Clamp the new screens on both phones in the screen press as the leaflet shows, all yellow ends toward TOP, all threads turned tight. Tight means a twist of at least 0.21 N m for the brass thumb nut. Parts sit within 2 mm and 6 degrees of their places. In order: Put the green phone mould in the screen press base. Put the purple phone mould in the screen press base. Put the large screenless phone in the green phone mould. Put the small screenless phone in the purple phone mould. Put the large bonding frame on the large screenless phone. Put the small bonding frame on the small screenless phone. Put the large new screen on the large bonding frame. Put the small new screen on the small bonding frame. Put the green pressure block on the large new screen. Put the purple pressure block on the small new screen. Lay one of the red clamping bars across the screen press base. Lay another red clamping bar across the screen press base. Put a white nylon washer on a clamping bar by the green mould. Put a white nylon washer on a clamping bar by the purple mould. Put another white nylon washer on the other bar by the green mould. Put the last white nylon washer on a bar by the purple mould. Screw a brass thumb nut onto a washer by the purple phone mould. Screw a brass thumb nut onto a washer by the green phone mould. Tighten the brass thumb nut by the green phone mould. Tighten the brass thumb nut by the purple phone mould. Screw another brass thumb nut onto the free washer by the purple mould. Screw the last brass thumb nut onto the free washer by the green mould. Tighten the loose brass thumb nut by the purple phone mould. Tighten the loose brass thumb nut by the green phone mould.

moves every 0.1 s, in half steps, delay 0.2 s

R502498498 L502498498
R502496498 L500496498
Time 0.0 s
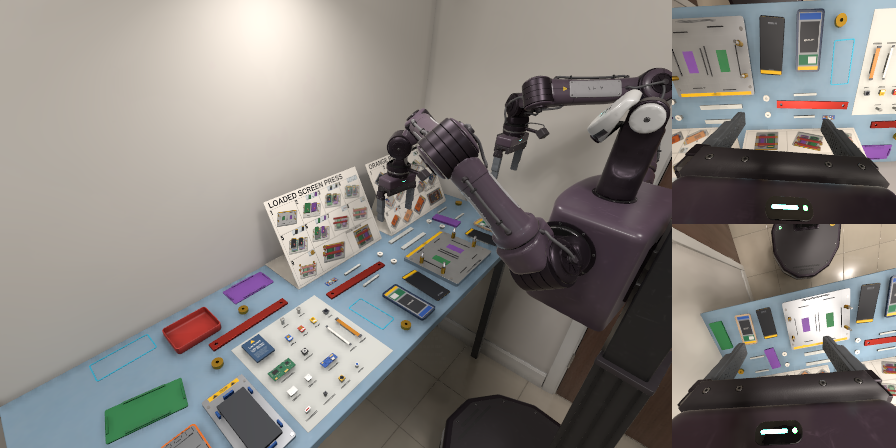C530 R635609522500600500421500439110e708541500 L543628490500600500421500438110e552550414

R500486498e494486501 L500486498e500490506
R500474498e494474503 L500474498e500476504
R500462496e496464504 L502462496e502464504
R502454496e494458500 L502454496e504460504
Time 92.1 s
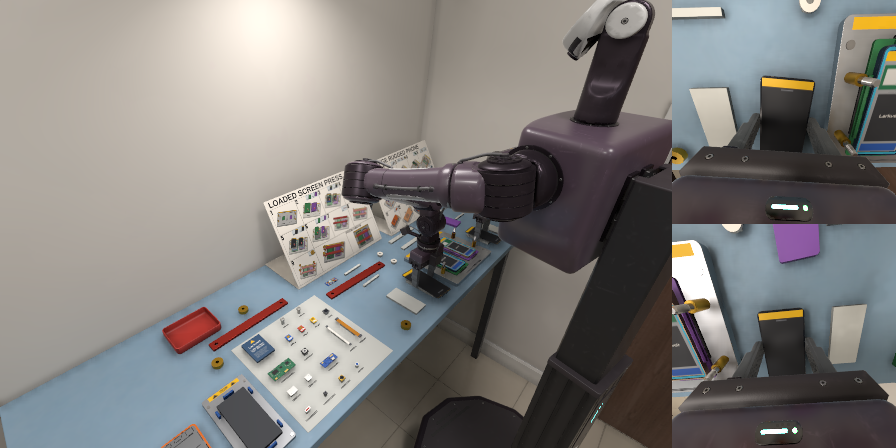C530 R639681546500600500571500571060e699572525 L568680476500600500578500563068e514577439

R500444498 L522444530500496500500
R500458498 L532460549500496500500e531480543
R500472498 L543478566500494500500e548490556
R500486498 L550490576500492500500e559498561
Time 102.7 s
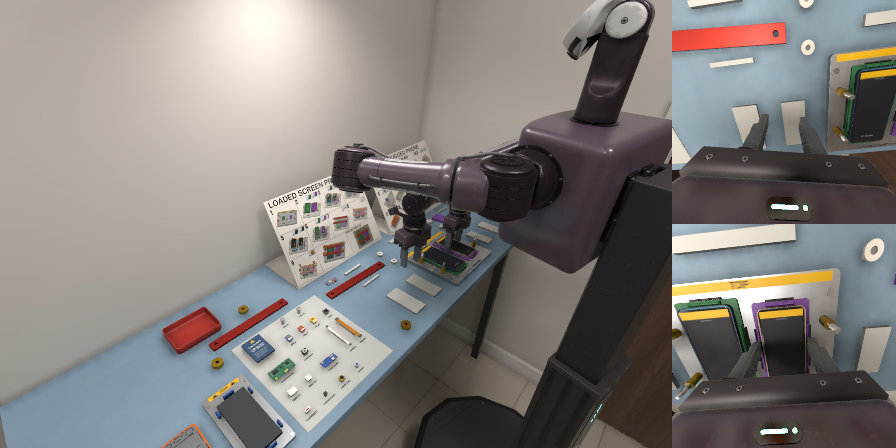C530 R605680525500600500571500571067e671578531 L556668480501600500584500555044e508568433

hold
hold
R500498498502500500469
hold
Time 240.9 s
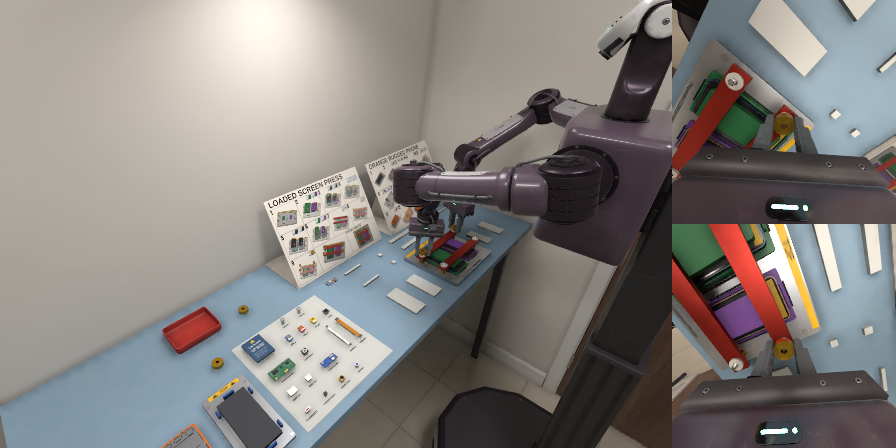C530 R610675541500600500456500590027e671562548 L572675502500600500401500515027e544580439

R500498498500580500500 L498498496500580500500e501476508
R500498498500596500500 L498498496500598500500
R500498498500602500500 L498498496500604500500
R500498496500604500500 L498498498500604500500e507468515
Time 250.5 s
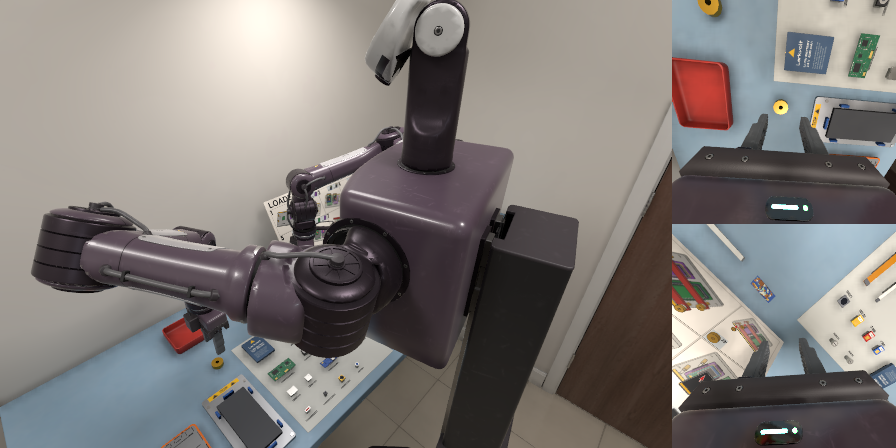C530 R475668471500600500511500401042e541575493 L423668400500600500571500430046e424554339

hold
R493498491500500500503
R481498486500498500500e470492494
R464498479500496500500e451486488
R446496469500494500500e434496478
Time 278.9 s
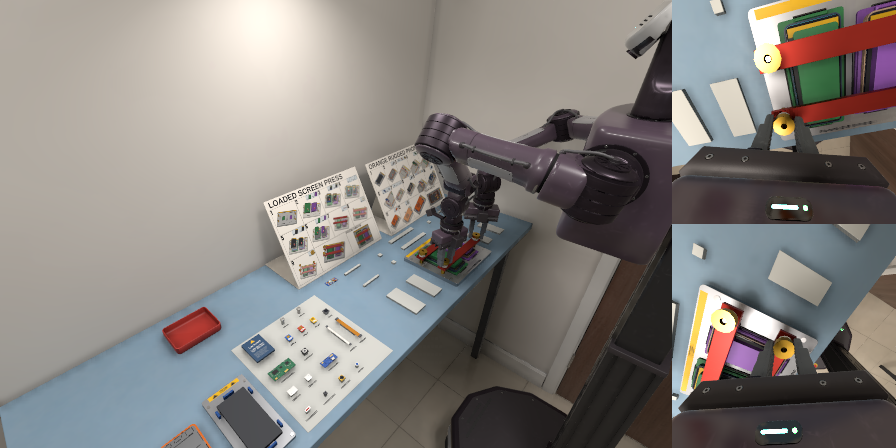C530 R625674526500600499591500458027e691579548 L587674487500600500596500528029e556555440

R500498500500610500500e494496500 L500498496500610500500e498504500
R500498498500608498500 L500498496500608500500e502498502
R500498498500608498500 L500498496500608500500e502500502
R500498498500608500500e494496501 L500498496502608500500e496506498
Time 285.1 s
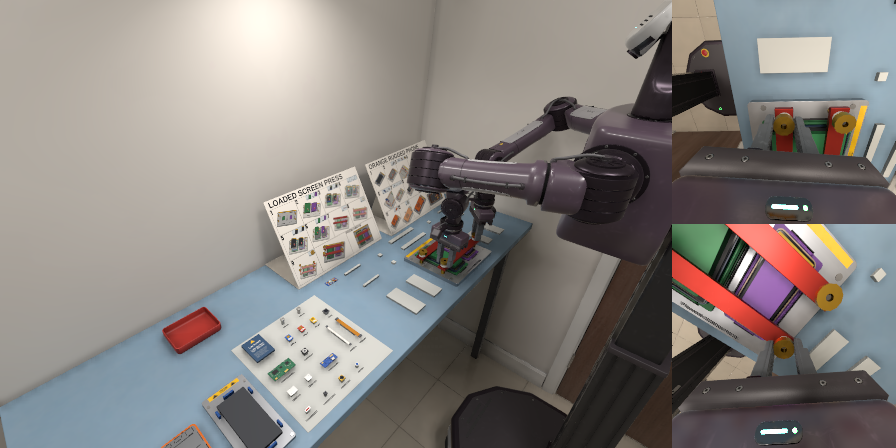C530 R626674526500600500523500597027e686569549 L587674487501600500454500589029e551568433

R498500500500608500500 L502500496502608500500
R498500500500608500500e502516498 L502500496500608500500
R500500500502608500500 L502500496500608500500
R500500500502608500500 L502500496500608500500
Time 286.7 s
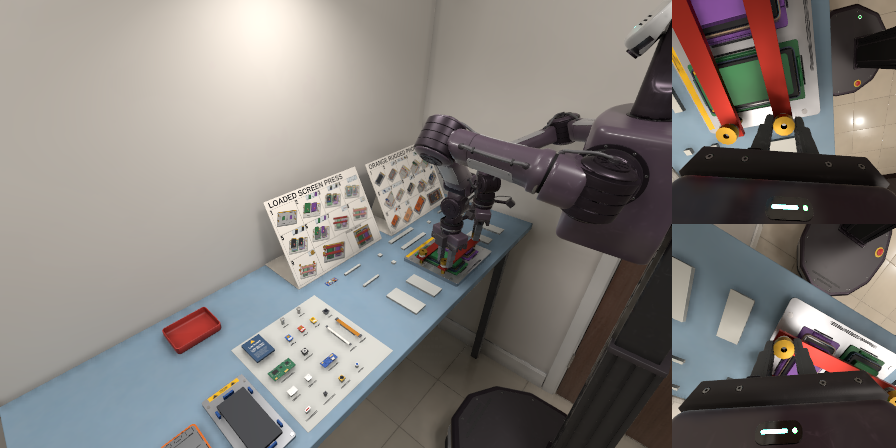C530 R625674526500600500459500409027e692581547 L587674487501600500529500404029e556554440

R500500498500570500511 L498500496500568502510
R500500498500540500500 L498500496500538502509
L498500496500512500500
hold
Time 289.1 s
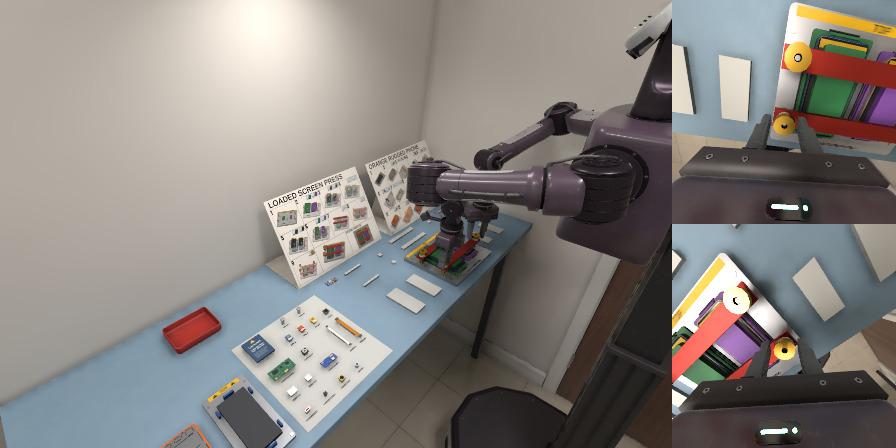C530 R625674526501600500593499537038e687571549 L587674487500600500547499588038e550577429

R502498498500394500500e484478501 L502500496500392500500e502502502
R500498498500394502500 L502498498500392500500e502502502
R500498498500392500500 L500498498500392500500e502502502
R500500498500392500500 L500498498500392500500e502496504
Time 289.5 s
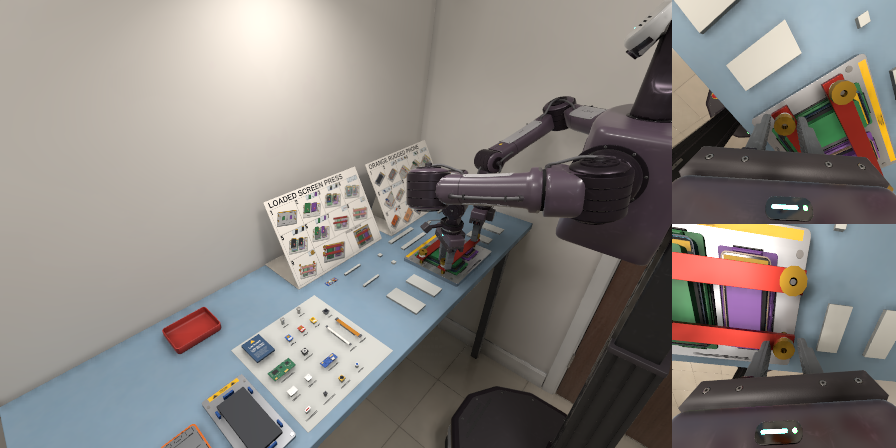C530 R625674526500600500536500593038e685566549 L587674487500600500466500594038e550578429

R500498498500392500500 L500498498500394498500e502502502
R500498496500392500500e492492499 L500498498500392498500e502498504
R500498496500392500500 L500500496500392500500e502498504
R502498498500392500500e496498500 L502498498500392500500e502498504
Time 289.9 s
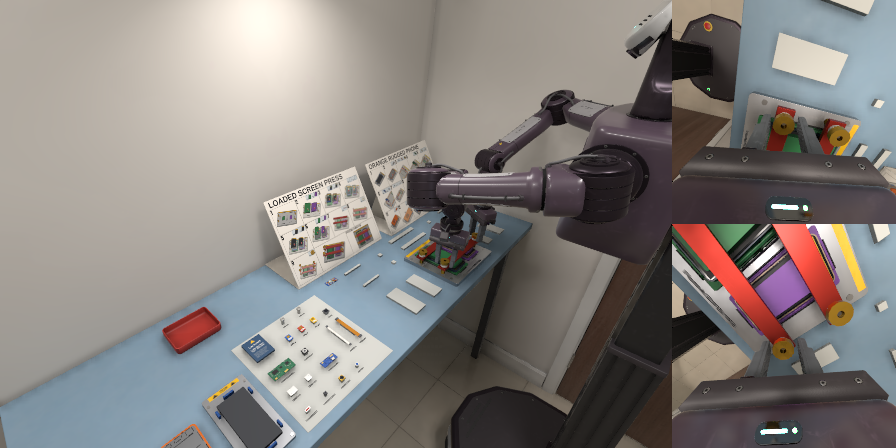C530 R625674526500600500455500589038e682563548 L587674487500600500408500538038e550578429

R502498498500396500500e502510502 L502500496500396500500
R502500498500410500500 L500500498500410500500
R502500498500432500480 L500498498500430500480
R500498498500462500500 L500498498500462500500
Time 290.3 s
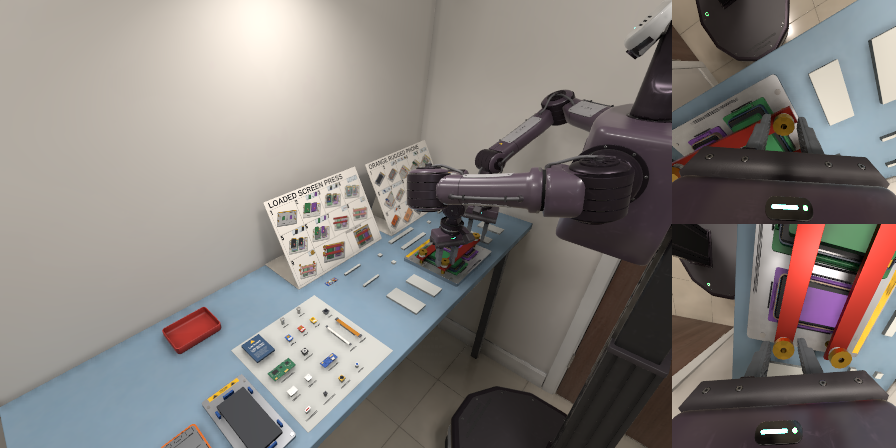C530 R626674526500600500405500532038e682563548 L587674487500600500407500463038e550580428

hold
hold
R500498498500500500500 L500498496500500500500
hold
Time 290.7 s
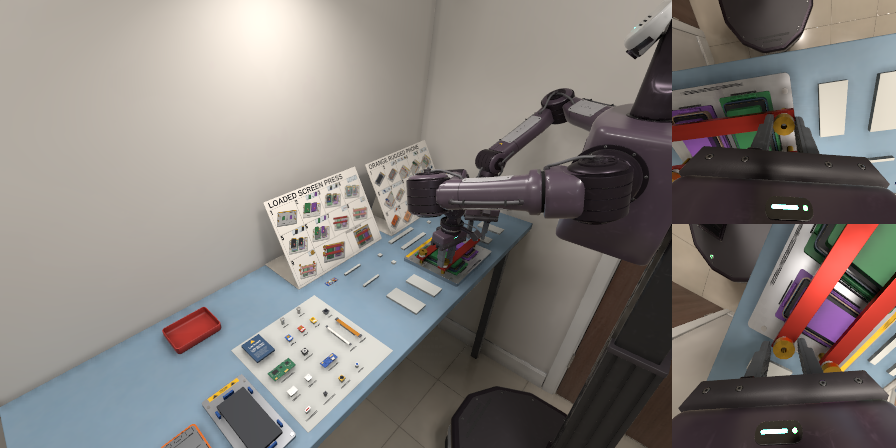C530 R626674526500600500401500516028e682562548 L587674487500600500415500448029e550581428

hold
hold
R500498498500528500500 L500498496500528500500e500486506
R500498498500560500500 L500498496500558500500
R500498498500584500500 L500498496500584500500
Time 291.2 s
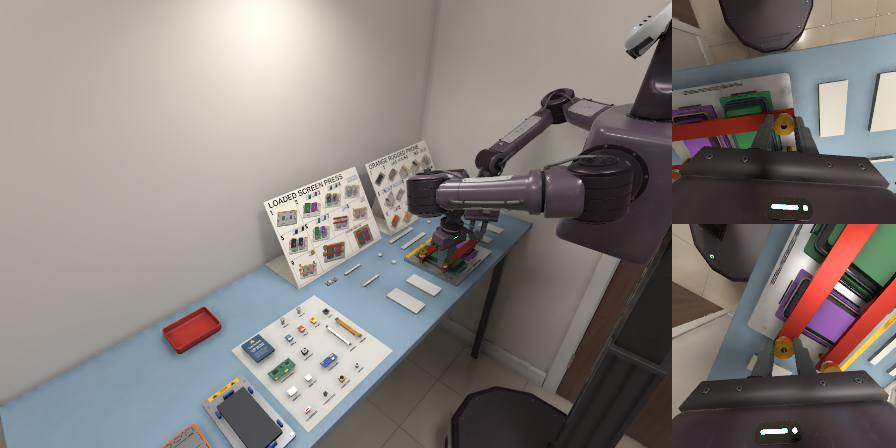C530 R626674526500600500403500524027e682562548 L587674487500600500411500455029e550580428

R500498498500600500500 L500498496500602500500
R500498498500606500500 L500498496500606500500e501470512
R498498498500608500500 L500498496500608500500
R498498498500608500500 L500498496500608500500
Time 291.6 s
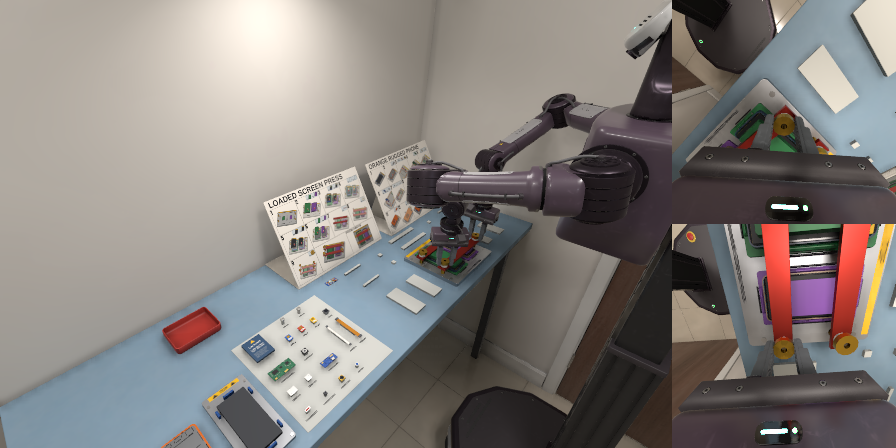C530 R626674526500600500443500582027e685567549 L587674487500600500403500525029e550575430

R498498498500608500500e502514498 L500498496500608500500e505468516
R498498498500608500500 L500498496500608500500
R498498498500608500500 L500498496500608500500
R498498498500608500500 L500498496500610500500
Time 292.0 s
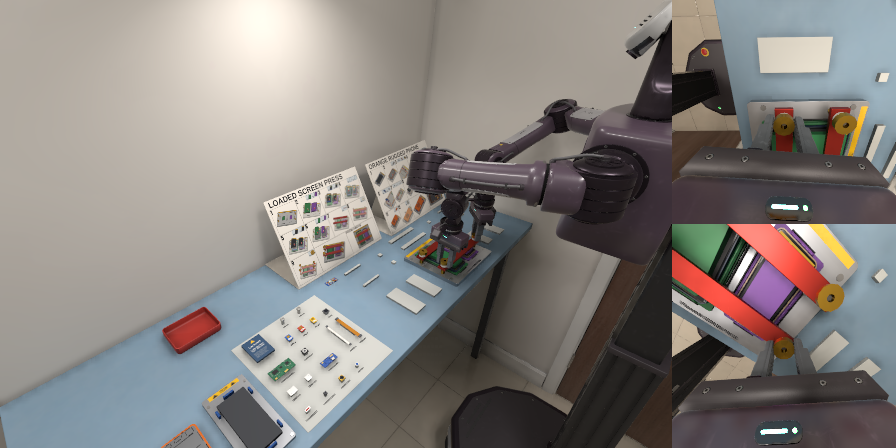C530 R626675526500600500523500597027e687571549 L587674487500600500454500589029e551568433

R498498500500608500500 L500498496502608500500e509466517
R500498500500608500500 L500498496502608500500
R500498500502610500500 L500498496500608500500
R500498500502610500500 L500498496500608502500e516468519
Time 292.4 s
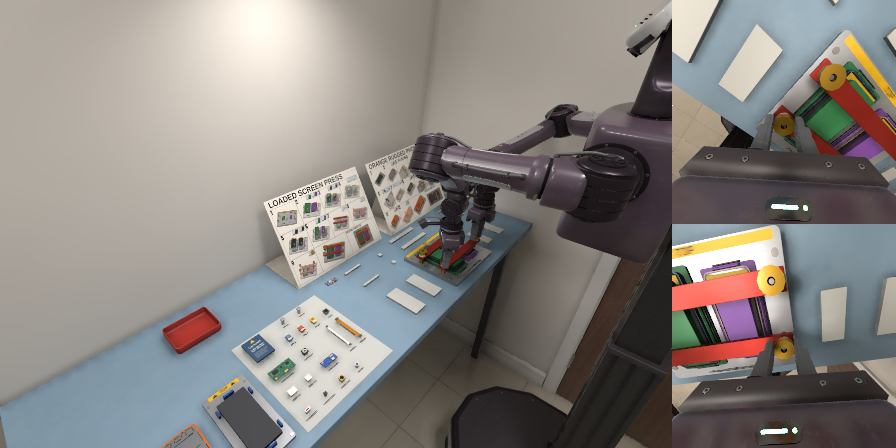C530 R626675526500600500587500549027e689574548 L587674487500600500535500594029e553561437

R500498500500608500500e498516498 L500498496500608502500
R500498500500608498500 L500498496500608500500e511482511
R500498500500608498500 L500498496500608500500e502498502
R500498500500608500500 L500498494500610500500e502498502
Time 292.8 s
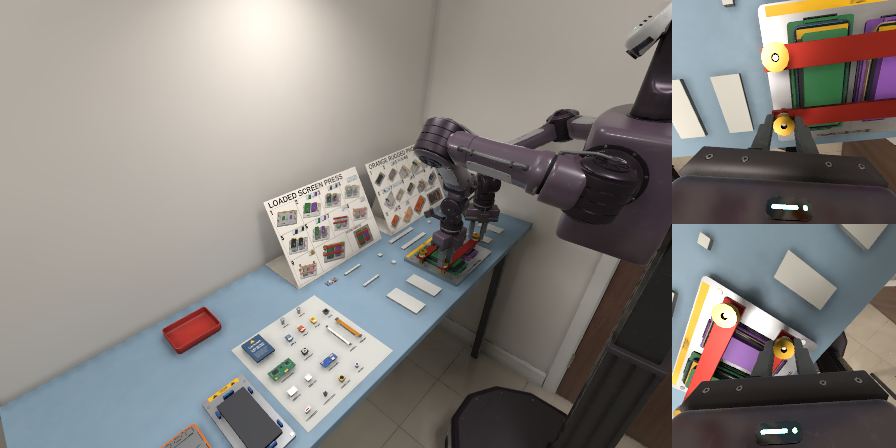C530 R625675526500600500595500468027e690578548 L587674487500600500593500537029e556555440

R500498500500608500500 L500498494500608500500e502500502
R500498500500608498500e496502500 L500498496500608500500e500506500
R502498500500608498500e492494501 L500498496500608500500e502500502
R502498498500610500500 L500498496500608500500e504500504
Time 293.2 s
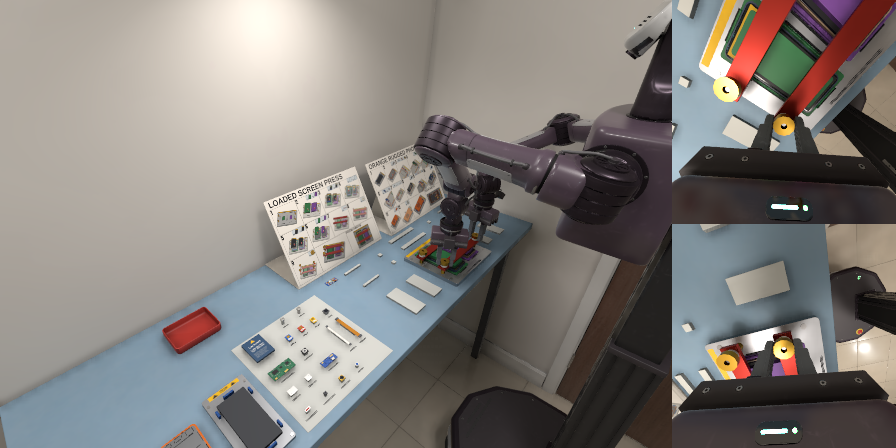C530 R625675526500600500540500408027e691580547 L587675487500600500590500456029e556555440

R502498498500608500500 L500498496502608500500e500506500
R502498498500608500500e494496500 L500498496502608500500e500502500
R500498498500606500500 L500498496500606502500e498506500
R500498498500590500500 L500498496500590502500
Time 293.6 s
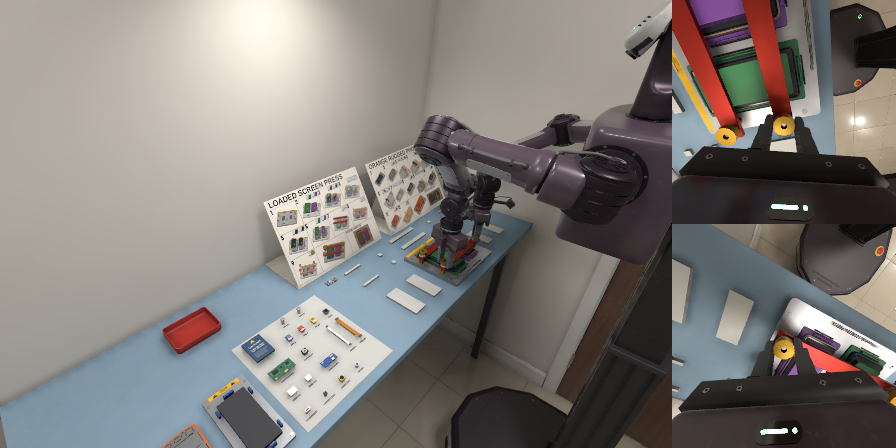C530 R625675526500600500458500409027e691581547 L587675487501600500528500404029e556555440

R500498498500568500511 L500498496500568500510
R500498498500538500500 L500498496500538500509
L500498496500512500500
hold
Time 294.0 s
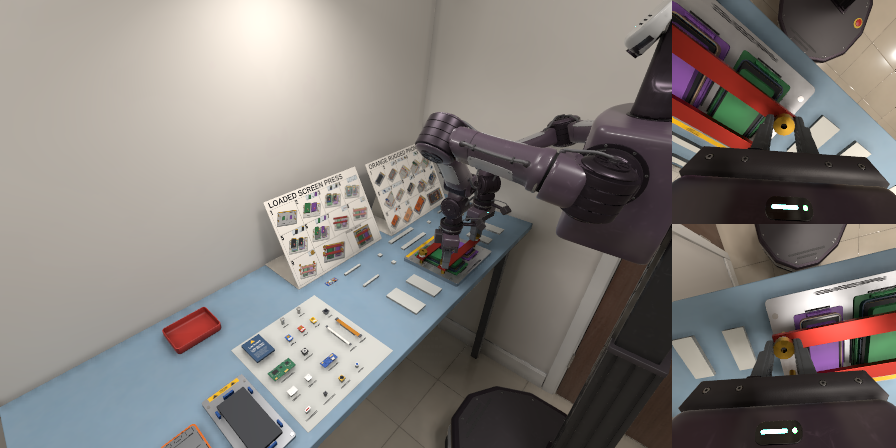C530 R625675526500600500418500442027e692582547 L587675487500600500476500403029e557553441

hold
hold
R502498496500496500500 L500500498500496500500
R502498496500472500500 L500500498500472500500
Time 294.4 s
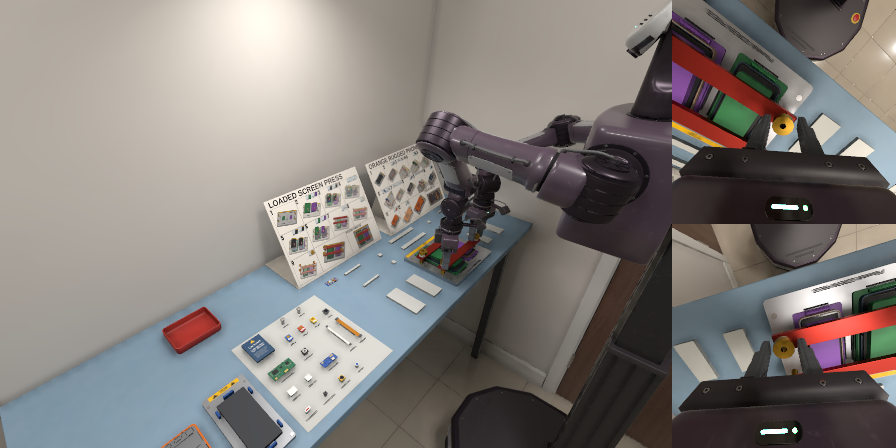C530 R625675526500600500418500442038e692582547 L587674487500600500476500403038e557553441

R500498496500444500500 L500498498502444500500
R498498496500418500500e488488503 L500498496502418500500
R498498496500400500500 L500498496500400500500
R500498498500392500500 L500500498500392500500
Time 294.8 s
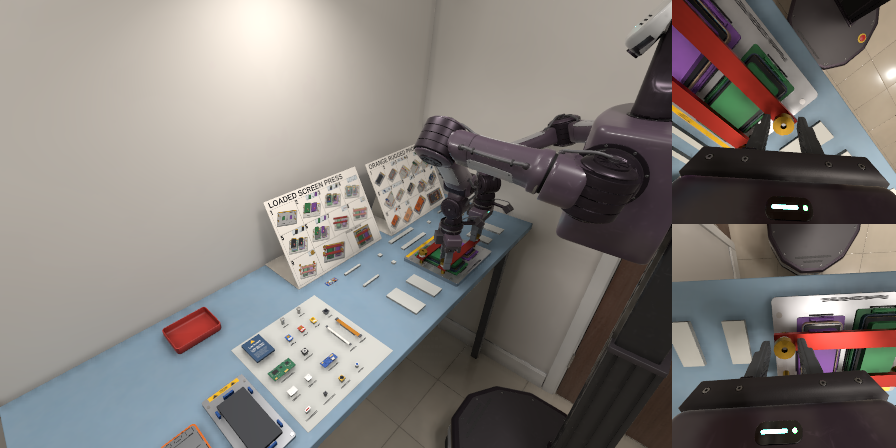C530 R626675526500600500447500415038e691580547 L587674487500600500515500401038e555557439

R502498498500390500500e488482503 L500500498500390500500
R502500498502390500500 L500500498500390500500
R500498498502392500500 L500498498500392500500
R500498496500392500500 L498498496500392500500
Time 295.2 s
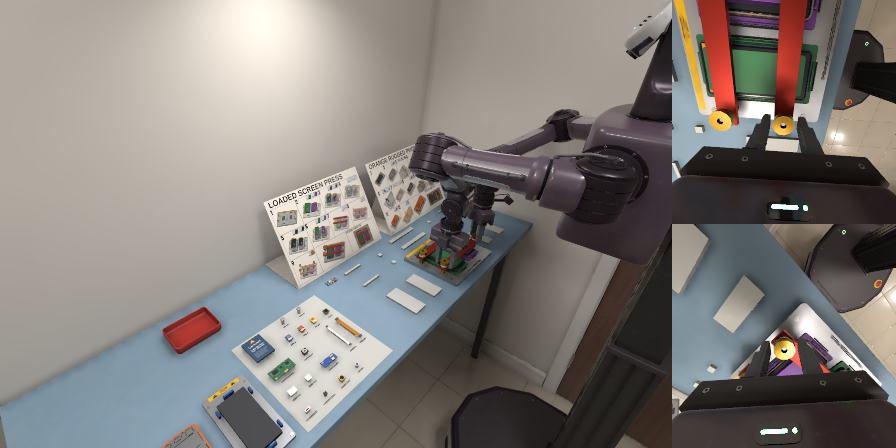C530 R625675526500600500528500404038e690577548 L587675487500600500584500445038e552565435

R500498496500390500500e486480503 L500498496500392500500e495528486
R500498498500390500500 L500500498500392500500
R500498498500392500500 L500500498500390500500
R502500498500392500500 L500500498500390500500
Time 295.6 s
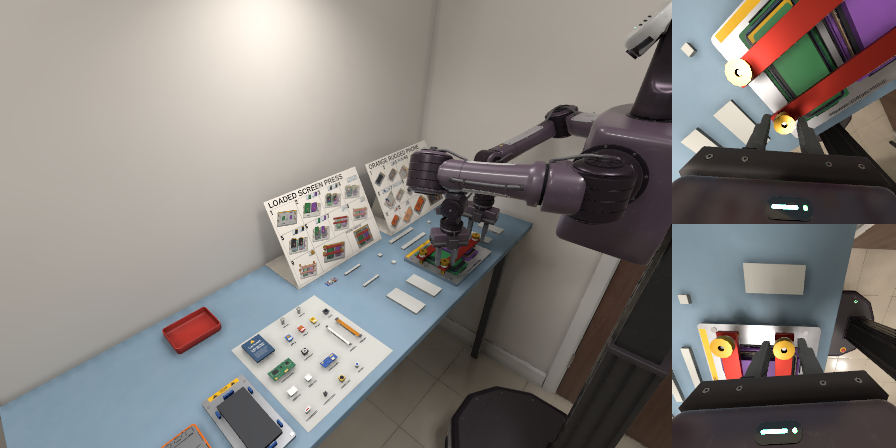C530 R625675526500600500590500457038e688573548 L587674487500600500597500525038e550572432

R500498498500390500500e484480501 L500498498500392500500e500522494
R500498498500390500500 L502498498500392500500
R500498498500392500500 L502498498500392500500e502514498
R500498496500392500500 L500500496500390500500e502508500
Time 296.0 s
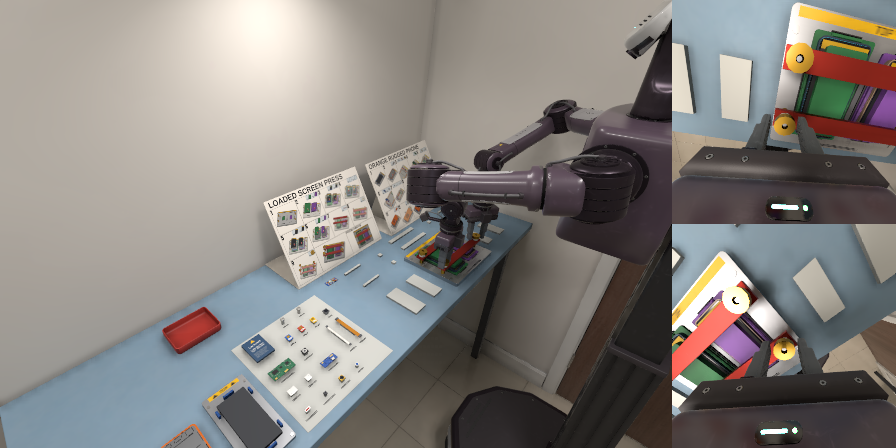C530 R625675526501600500592500538038e686569549 L587674487501600500545500589038e550578429

R500498498500392500500 L500498498500390500500e502498504
R502498498500390500500 L500498496500392500500e502498504
R502498498500390502500 L500498498500392500500e502498504
R500498498500392502500 L502500498500390500500e502502502
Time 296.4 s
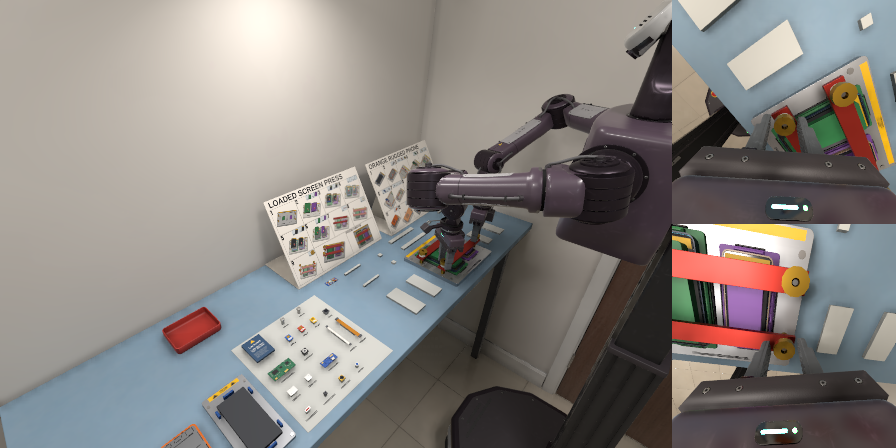C530 R625675526501600500533500594038e683565548 L587674487500600500464500593038e550578429

R500498496500394500500e492496499 L502498498500394500500e502502502
R500498498500410500500 L500498496500410500500e502498504
R502500498500432500480e496502500 L500500498500430500480
R500498498500462500500 L500500498500462500500
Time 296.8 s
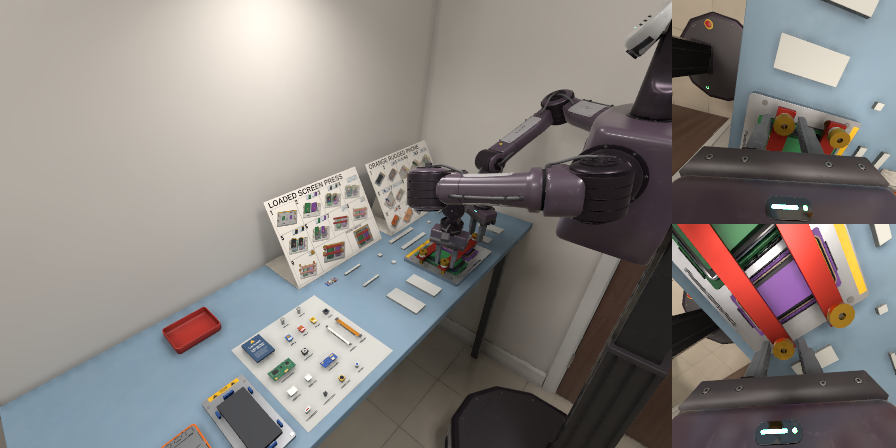C530 R625675526500600500457500590038e682563548 L587675487500600500409500541038e550578429

R500498496500488500500 L500498496500488500500
hold
L500498498
hold
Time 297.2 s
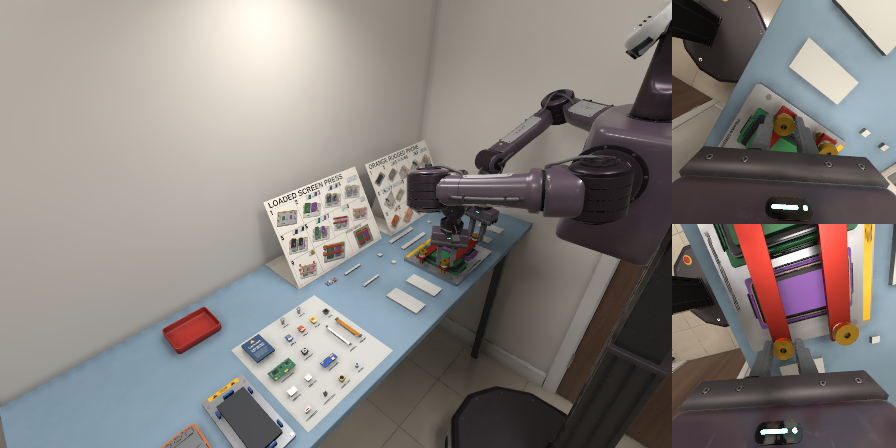C530 R625675526500600500442500582027e682562548 L587675487500600500403500524029e550579429

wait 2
R500498500500526500500 L500498498500526500500
R500498498500556500500 L500498498500556500500
R500498498500580500500 L500498498500580500500e501476510
R500498498500596500500 L500498498500596500500
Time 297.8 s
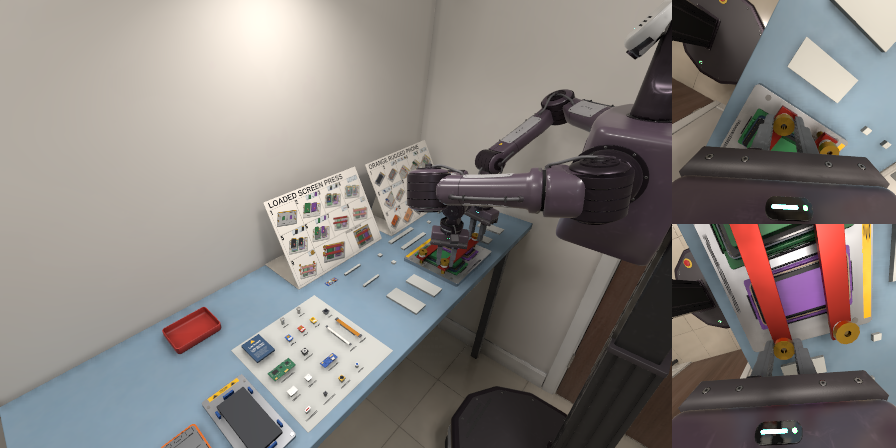C530 R625675526500600500455500589027e683564548 L587675487500600500408500538029e550578429

R500498498500602500500 L502498498500602500500
R500498498500604500500 L502498496500604500500e503472512
R500498498500604500500 L502498496500604500500
R500498498500604500500 L502498496500604500500
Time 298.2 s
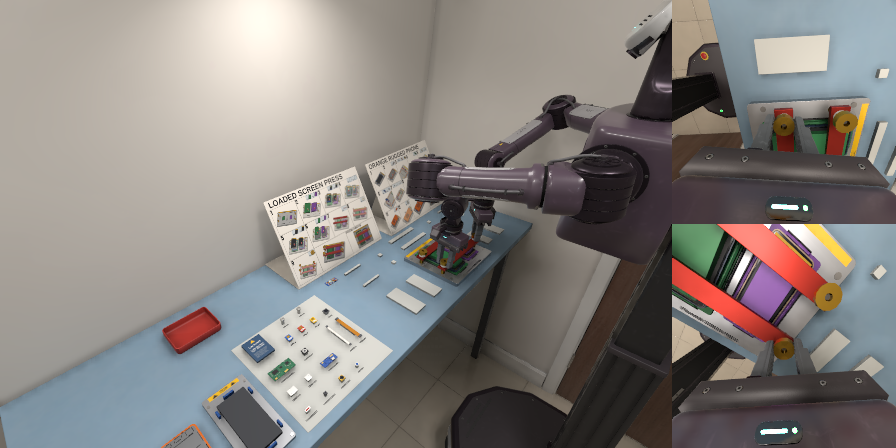C530 R625675526500600500526500597027e686568549 L587675487500600500456500590029e550571432

R500498498500604500500 L502498496500604500500e509470517
R500498498500604498500 L502498496500604500500
R500498498500604498500 L502498496500604500500
R500498498500604500500 L502498496500604500500e511466517
